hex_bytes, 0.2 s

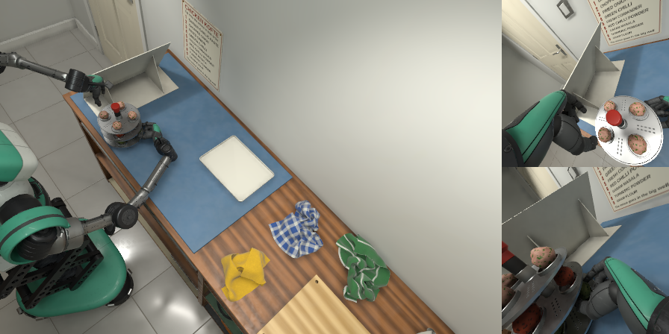R -347 1300 938, -93 31 21, 23 1 97, 20, tips 15 22 124, 15 70 126, 6 44 69, -10 41 62, -21 40 56. L -462 1096 936, 0 100 0, 0 0 -100, 32, tips 14 -14 124, 15 -80 126, 7 -43 74, -10 -41 66, -22 -39 59. Base. Camera 1354, 11 85 51, 99 -13 0

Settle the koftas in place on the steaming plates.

8088027FD800800800F52800800800800800800800800800800800800800800800800800800800800800A91800800800800800800800800800800800800800800800800800800
